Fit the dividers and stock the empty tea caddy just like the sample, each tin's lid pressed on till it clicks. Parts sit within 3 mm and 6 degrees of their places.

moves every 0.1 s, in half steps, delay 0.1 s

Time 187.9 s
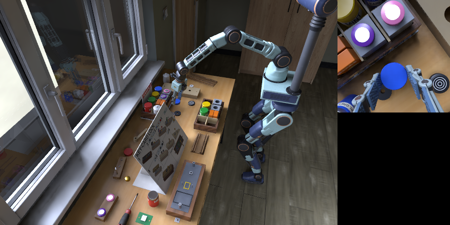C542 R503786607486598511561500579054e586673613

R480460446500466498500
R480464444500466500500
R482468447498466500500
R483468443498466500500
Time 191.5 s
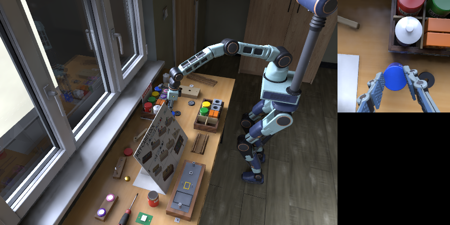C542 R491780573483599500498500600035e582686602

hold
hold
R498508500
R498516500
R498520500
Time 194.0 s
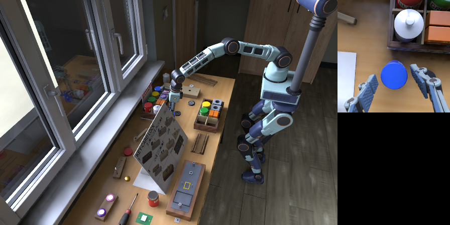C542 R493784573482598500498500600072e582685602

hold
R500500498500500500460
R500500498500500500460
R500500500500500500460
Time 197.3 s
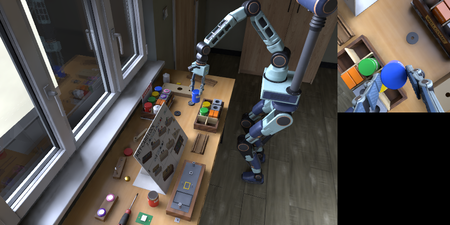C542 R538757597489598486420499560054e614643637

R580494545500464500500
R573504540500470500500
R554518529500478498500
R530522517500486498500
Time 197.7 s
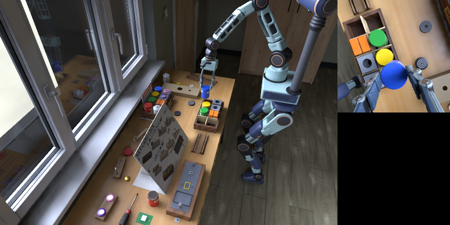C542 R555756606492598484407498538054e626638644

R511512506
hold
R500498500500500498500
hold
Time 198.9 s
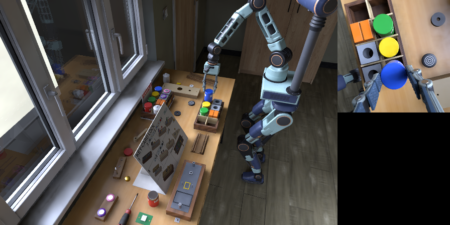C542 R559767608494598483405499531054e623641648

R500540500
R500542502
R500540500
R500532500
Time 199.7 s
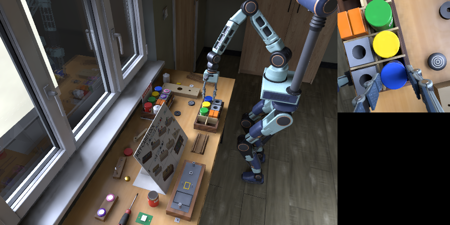C542 R559782608494598483405499531054e614647648

hold
R498504500
R496504499
hold
R496504499500500500510
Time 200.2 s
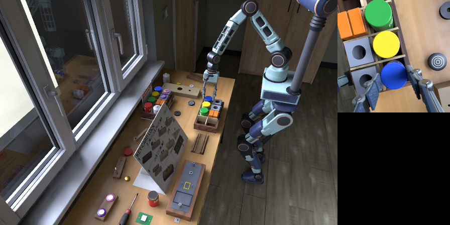C542 R559782608494598484405499531054e614648648

R500504500500500500509
hold
R500500500
R498496500
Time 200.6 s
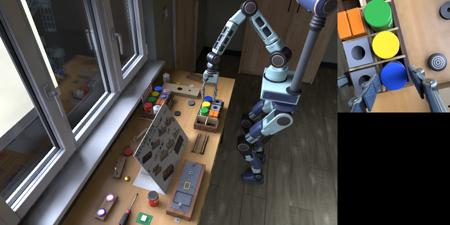C542 R559782608494598483405499531063e613648648

R498480502500502500500
R495460507500506500514
R477450529498516500500
R455452554496524499500
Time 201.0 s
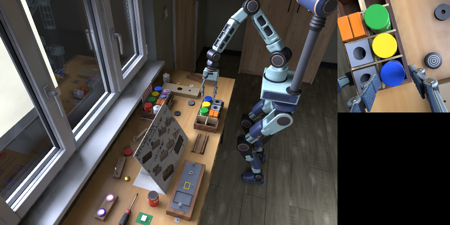C542 R557776609493598484406499534070e616646648

R443466568496530501500
R438478573498536502500
R442488570498538502500
R445492566497536504500
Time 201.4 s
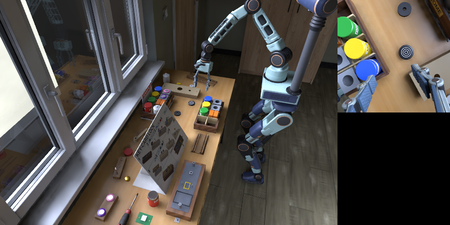C542 R545769624488598483417500556077e619646653

R447496565497536504500
R448496561497538504500
R450498559497536504500
R450498559499536504500
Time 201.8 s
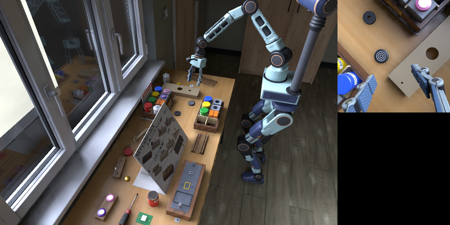C542 R533768638482597485436500577077e617649655

R453500557499536504500
R453500553499536504500
R453500557499538506500e483518505
R453502557499536506500
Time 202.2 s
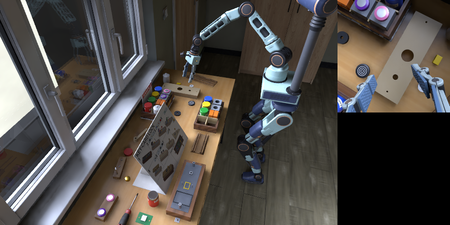C542 R523768651476597489460500592077e613653656

R452502559499536504500
R451502557499536504500
R450504561501536504500
R447506565501538504500
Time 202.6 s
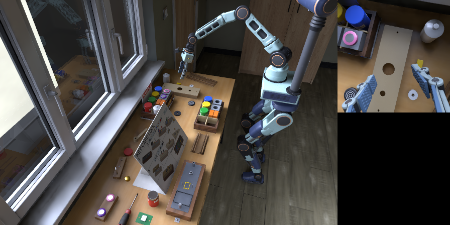C542 R512768664471596496487501599077e608658657

R443506564501536506500
R441508568503536507500
R440514572503536505500
R438518571501532504500
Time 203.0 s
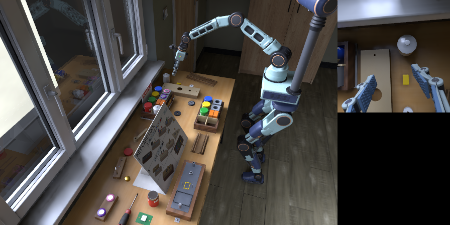C542 R499770679468595504515500599077e600667656

R448524559501526504500
R464526539501518504500
R479516517502508502500
hold
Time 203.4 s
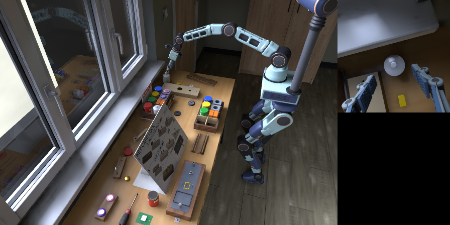C542 R489775689468594510531501595077e592683655

hold
hold
R493508503502500500500
R487522506
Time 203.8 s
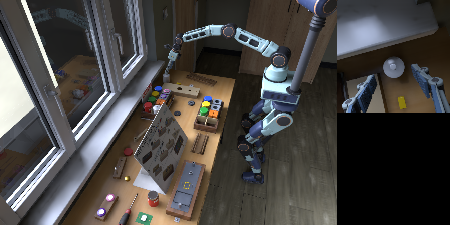C542 R489775690468594511531500595077e591685655

R481550507
R476566508
R481554505
R490526502
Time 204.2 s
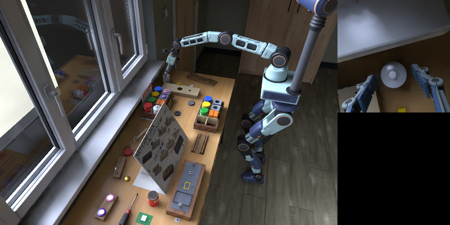C542 R485786691468594511531500595077e587697655

hold
hold
R500500500
R500500500500500500473
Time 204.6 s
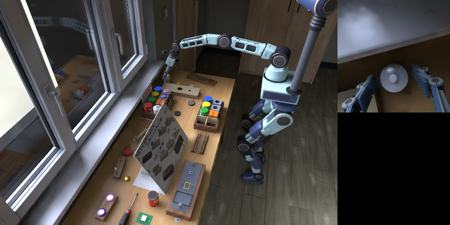C542 R484788692468594511531500595077e586702654

hold
hold
hold
hold
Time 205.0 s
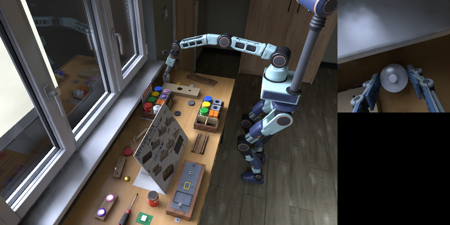C542 R484788692468594511531500595054e586702654

hold
R502496500
R504480503500502500500
R509458506502506502500
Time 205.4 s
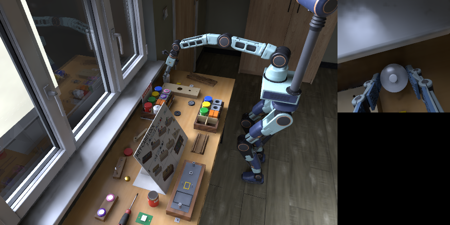C542 R484787692468594511532500595054e586702654

R532438513500514502500
R559430521500522500500
R576432530500528498500
R584442529498530498500
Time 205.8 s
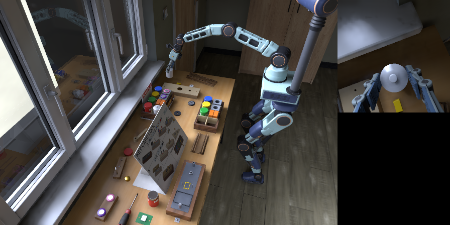C542 R493774695468593516544500590054e592684655

R588450534498534498500
R591450537500536498500
R588454532500536498500e543434486
R584460531500538498500e541444486
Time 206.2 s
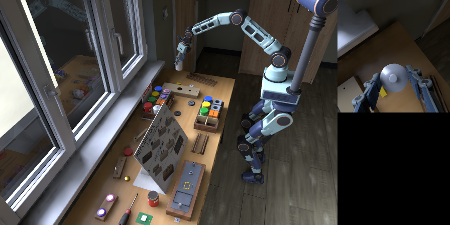C542 R512763703473594523565500576054e602663653

R582462533500538500500e535450483
R582462531500536500500
R584464531498536498500
R586464534498538498500
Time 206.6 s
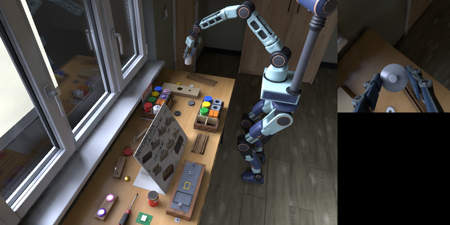C542 R531755710480594529584501554054e611651650

R586464534500538498500
R592462535500538498500
R594462535500536500500
R593462537500534500500
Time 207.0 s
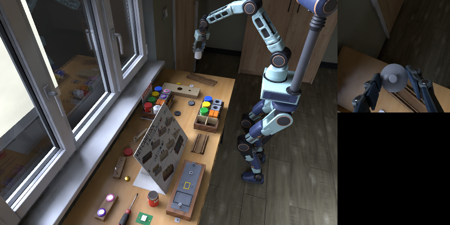C542 R551747717490594533596501528054e618643646

R594464535500530498500
R590466532500526498500
R573472528500520498500
R555480523500514500500
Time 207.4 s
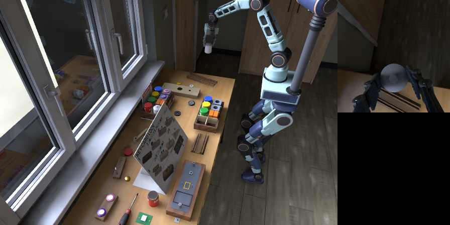C542 R571739725497594535600501507054e627637644

R531492511
hold
R498500500500500498500
R498500500
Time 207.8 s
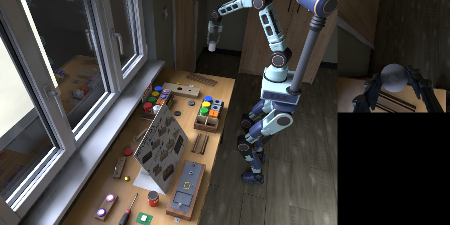C542 R576738727498594535600501502054e630635643

hold
B500501500
B500503500
B500505500
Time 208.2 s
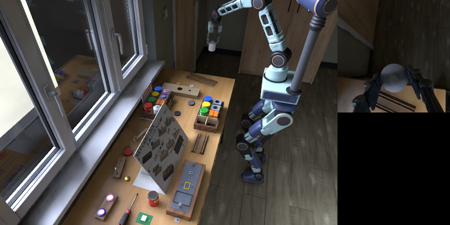C542 R576738727499594534600500502054e629636643

B500506500
B500508500
B500510500
B500512500
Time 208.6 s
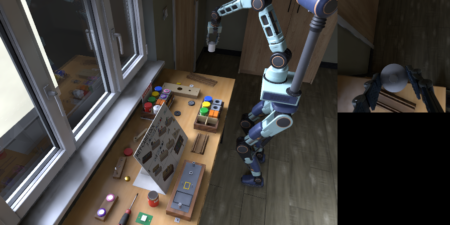C542 R575738724499594534600500502054e629636641

B500513500
B500514500
B500516500
B500518500
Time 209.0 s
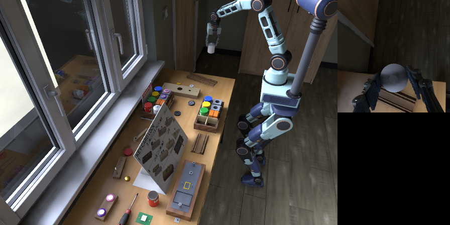C542 R573738718499594534600500502054e627636635

B500520500
B500522500
B500523500
B500524500
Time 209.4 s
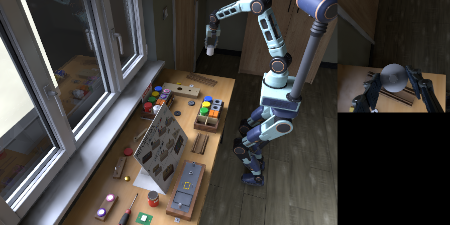C542 R570738709499594534600500502054e624636627

B500526500
B500528500
B501529500
B501530500
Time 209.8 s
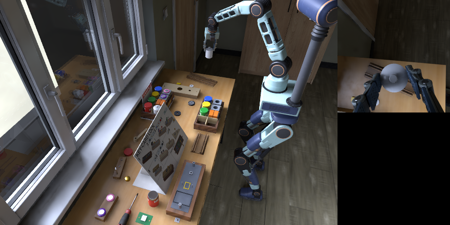C542 R567738698499594535600500502054e621636616

B500530500
B500531500
B500533500
B500534500
